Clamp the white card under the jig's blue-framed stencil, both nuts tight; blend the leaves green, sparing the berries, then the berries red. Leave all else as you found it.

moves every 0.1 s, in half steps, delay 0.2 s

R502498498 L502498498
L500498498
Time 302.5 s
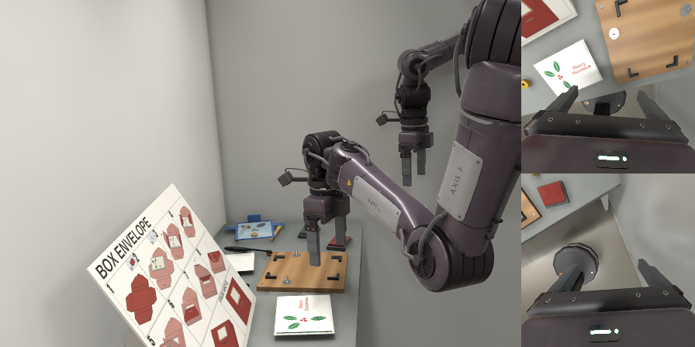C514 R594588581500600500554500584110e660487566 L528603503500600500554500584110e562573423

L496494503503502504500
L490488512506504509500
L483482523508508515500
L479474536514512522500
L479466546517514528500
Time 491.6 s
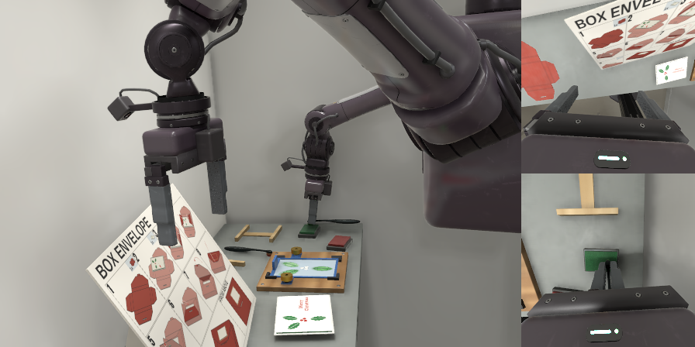C514 R529621604486599503521500598009e596522563 L476552411500600500543500590110e505477343

R497500484
R497500484
R497500484
R497500484
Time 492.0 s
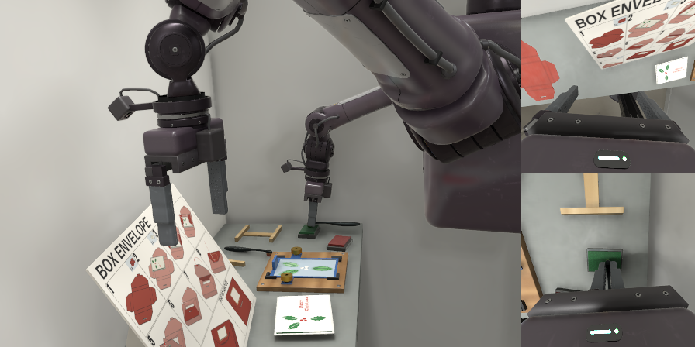C514 R528621601485599503521500598009e596522562 L477552411500600500543500590110e505477343

R498500488
R498500490
R498500490
hold
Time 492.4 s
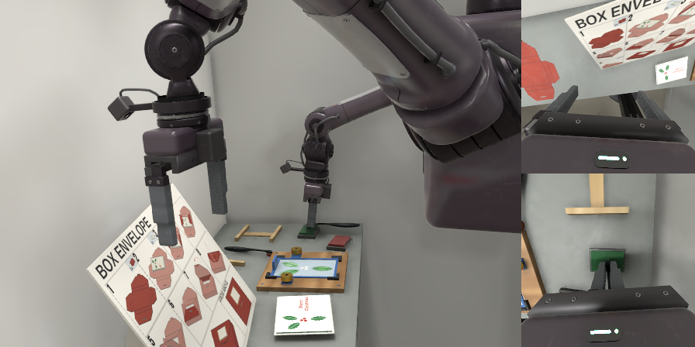C514 R527621599485599503521500598009e597522563 L477552411500600500543500590110e505477343

hold
hold
R501486496
R499470492
R489452471500502500500
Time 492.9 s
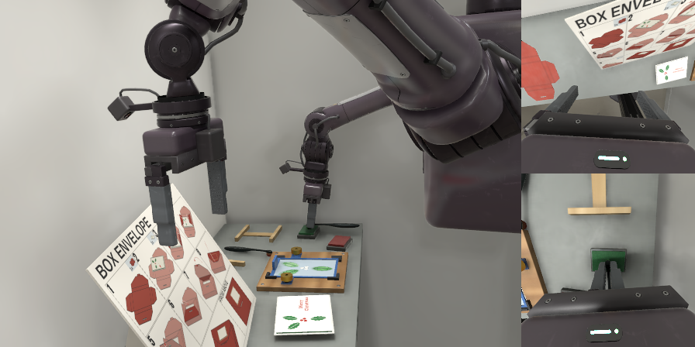C514 R527621598485599503521500598009e597522563 L477552411500600500543500590110e505477343

R481448442500506500500
R468464414502508500500
R461486393500508500500e486494500
R455498384500510500500e471500498
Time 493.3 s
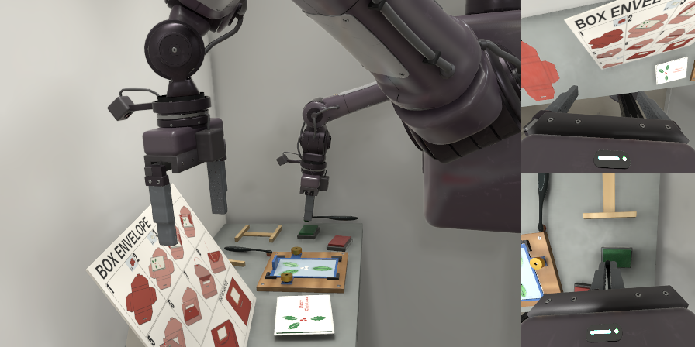C514 R525612592485599503523500597009e600520563 L477552411500600500543500590110e505477343

R453498384500510500500e461504498
R458500385500510500500e455502497
R460502389500508502500
R464520402500508502500
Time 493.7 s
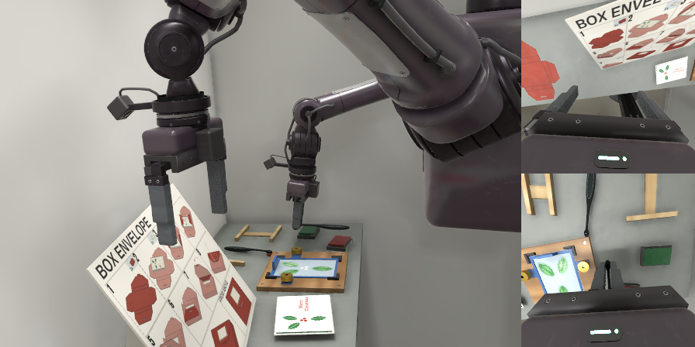C514 R515611568486599505530500595009e595520563 L476552411500600500543500590110e505477343

R472538425498506500500
R485542458
R498534486500502500500
R502518500
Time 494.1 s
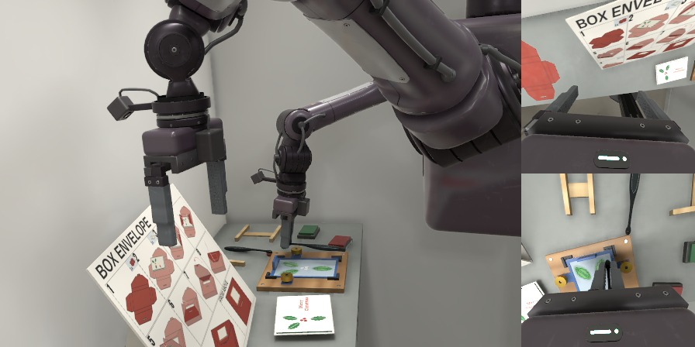C514 R507615547485599506536500593009e585523561 L476552411500600500543500590110e505477343

R504504499
hold
R502498500
R500500500
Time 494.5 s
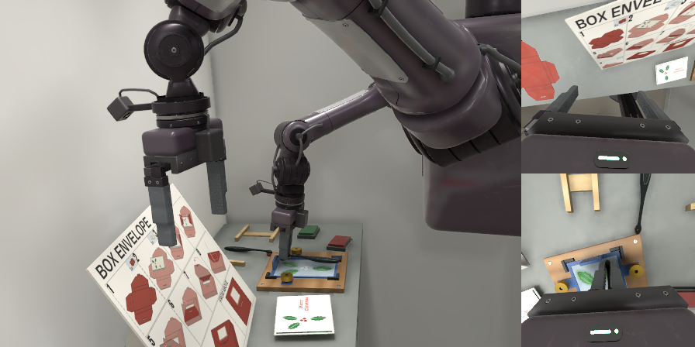C514 R506620545486599506537500593009e583525560 L476552411500600500543500590110e505477343

R502504502
R502508502500498502500
R502508502
R504506499
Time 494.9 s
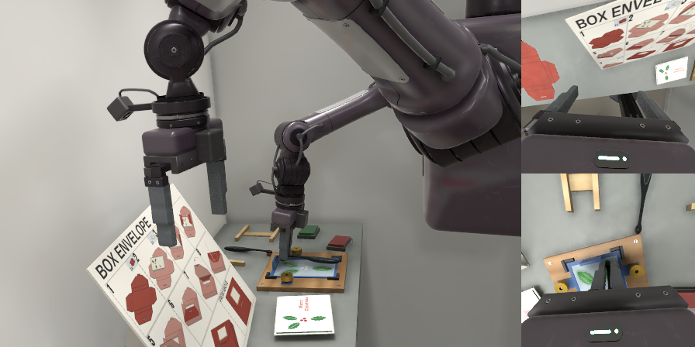C514 R506621546485599506536500593009e583525560 L476552411500600500543500590110e505477343

R508502501
R512504500
R516504499
R518504497
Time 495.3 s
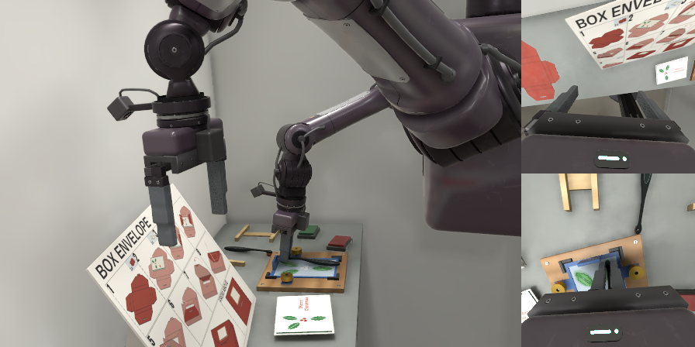C514 R507622546484599506536500593009e584525561 L477552411500600500543500590110e505477343

R518504497
R517504495
R515504494
R515504492
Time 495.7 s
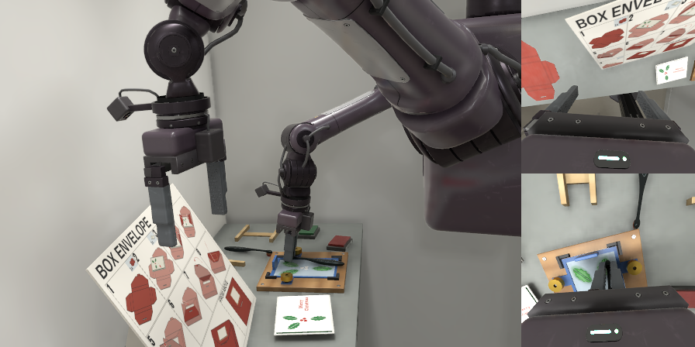C514 R509622546484599506536500593009e586525561 L476552411500600500543500590110e505477343

R515504490
R515504490
R514504488
R512504486
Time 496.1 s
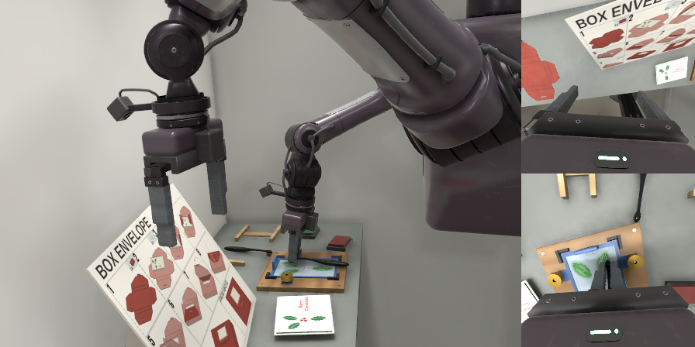C514 R512622544484599506536500593009e589525561 L476552411500600500543500590110e505477343

R510504486
R510504486
R508504485e492496499
R504504485
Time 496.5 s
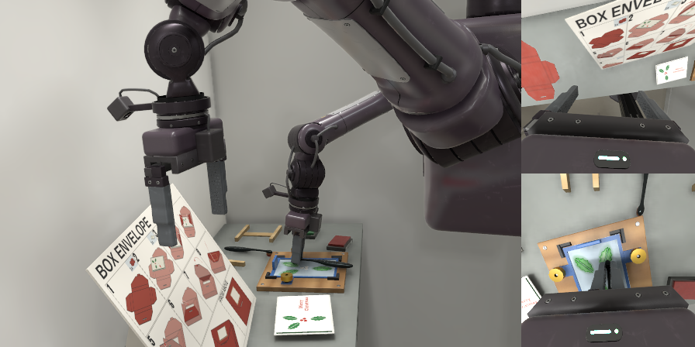C514 R513622542484599506536500593009e589526561 L477552411500600500543500590110e505477343

R496504488
R493504493
R489504498
R490504500
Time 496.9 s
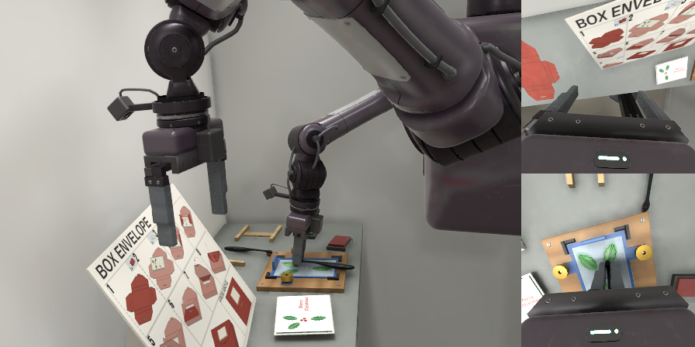C514 R513622539484599506536500593009e587525561 L477552411500600500543500590110e505477343

R490504502
R491504506
R491504507
R491504507
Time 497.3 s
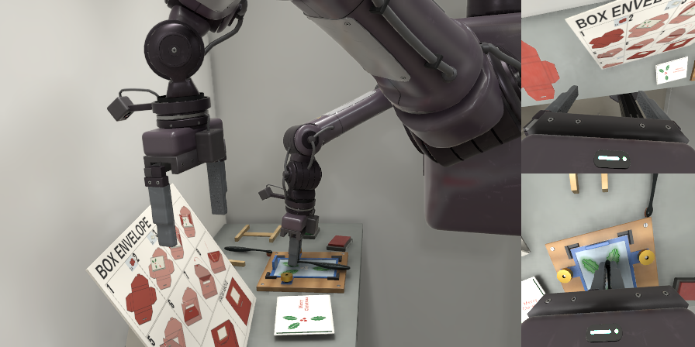C514 R511622539484599506536500593009e585525561 L477552411500600500543500590110e505477343

R491504507
R491504509
R493504509
R496504511
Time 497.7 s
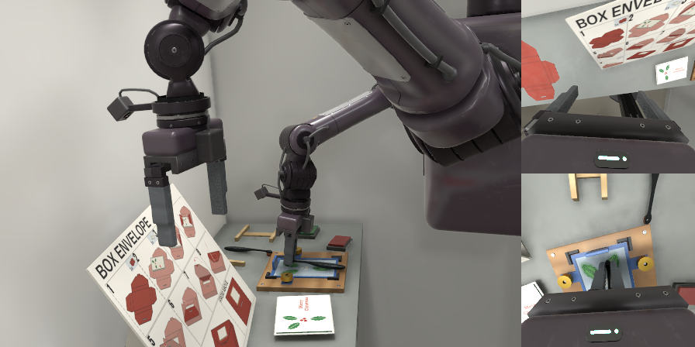C514 R508622541484599506536500593009e583525560 L477552411500600500543500590110e505477343

R496504513
R498504512
R502504512
R506504511
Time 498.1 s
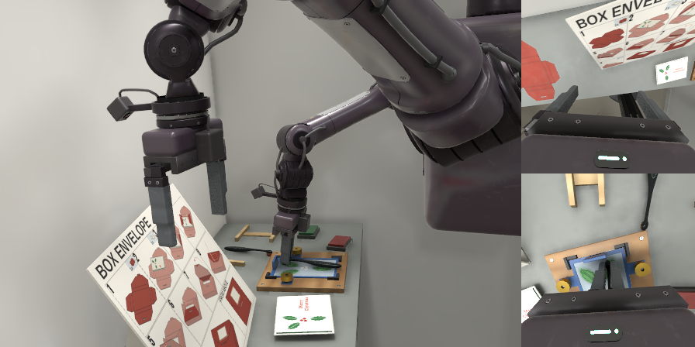C514 R506622543484599506536500593009e583525560 L476552411500600500543500590110e505477343

R511504506
R514504500
R517504495
R517504495
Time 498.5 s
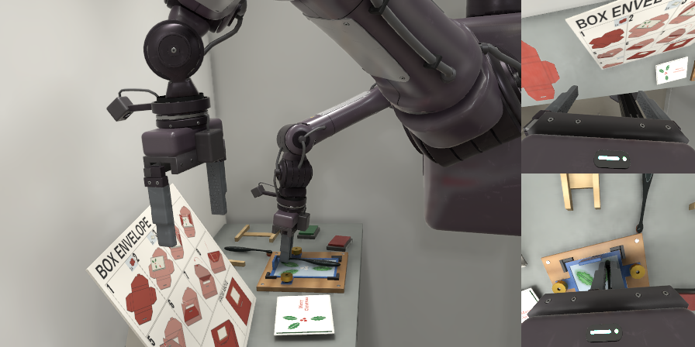C514 R507622545484599506536500593009e584525560 L476552411500600500543500590110e505477343

R517504493
R517504491
R515504490
R515504490
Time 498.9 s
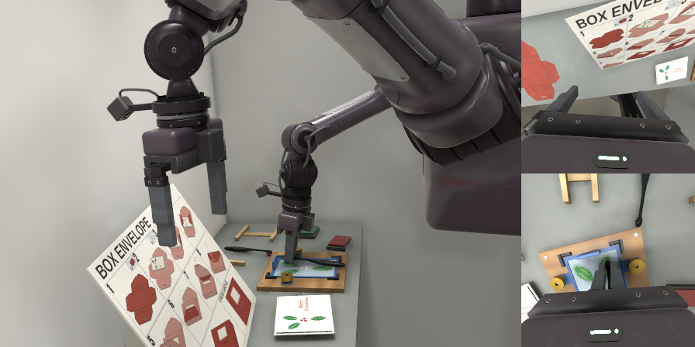C514 R510622544484599506536500593009e586525561 L477552411500600500543500590110e505477343

R514504488
R512504488
R510504486
R508504487
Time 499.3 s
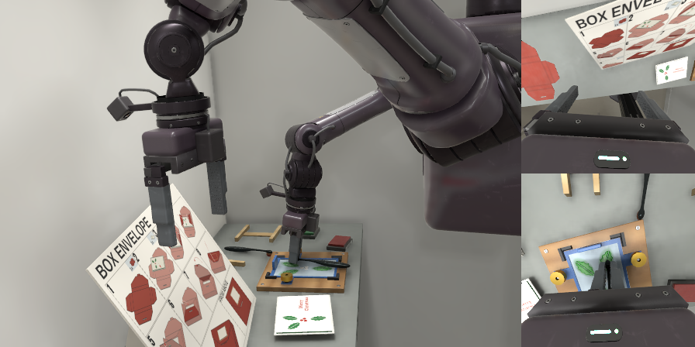C514 R512622542484599506536500593009e588525561 L476552411500600500543500590110e505477343

R500504490
R495504495
R492504501
R491504506
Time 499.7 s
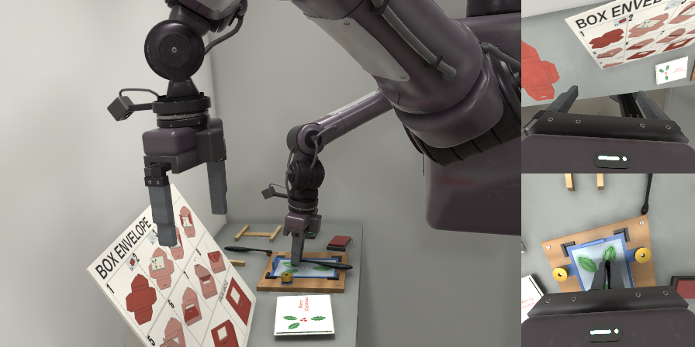C514 R513622540484599506536500593009e587526561 L477552411500600500543500590110e505477343

R491504506
R491504507
R493504507
R493504509
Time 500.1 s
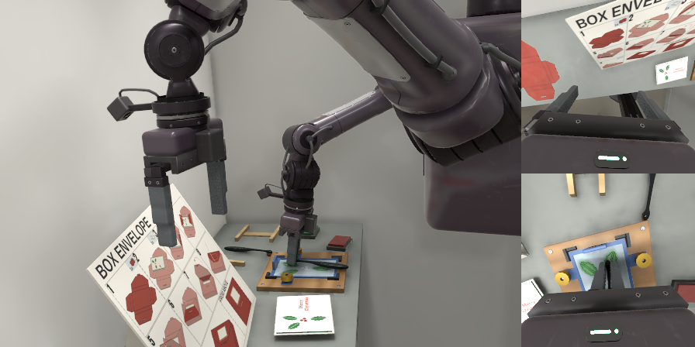C514 R510622541484599506536500593009e585526561 L476552411500600500543500590110e505477343

R493504509e488496498
R496504511
R498504511
R502504510
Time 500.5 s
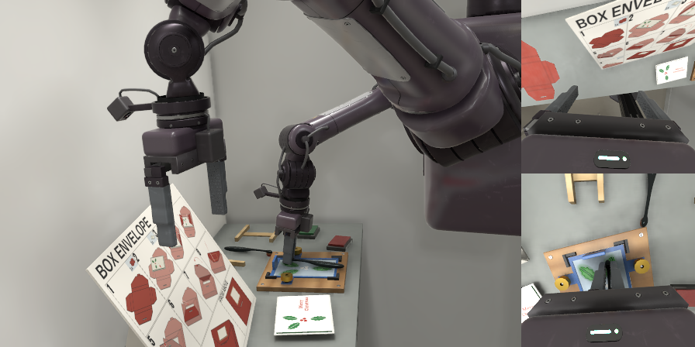C514 R508622543484599506536500593009e584525560 L477552411500600500543500590110e505477343

R507504503
R510504496
R513504492
R515504492
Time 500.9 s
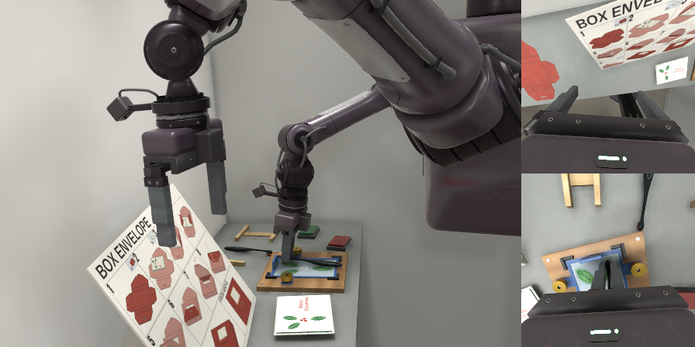C514 R508622544484599506536500593009e584525561 L476552411500600500543500590110e505477343

R515504492
R515504490
R513504490
R513504490
